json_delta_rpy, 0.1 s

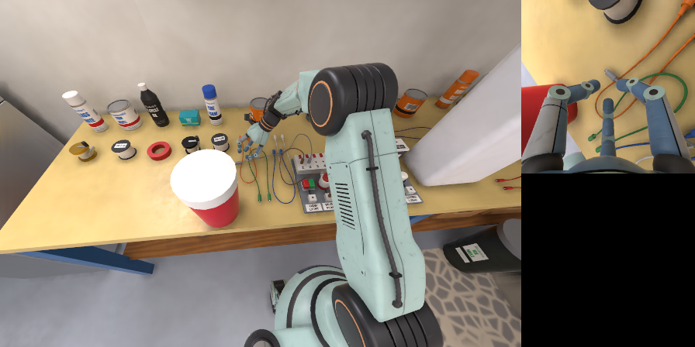R 556 228 75, -7 57 -82, 11 -81 -57, 29, tips 0 -22 146, 20 11 147, -19 11 147. Base. Head -5 55. Camera 41 204 639, 57 -5 -82, -9 -100 0

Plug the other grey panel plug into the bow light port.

{"arm": {"position": {"x": -0.6, "y": 3.1, "z": -3.9}}}
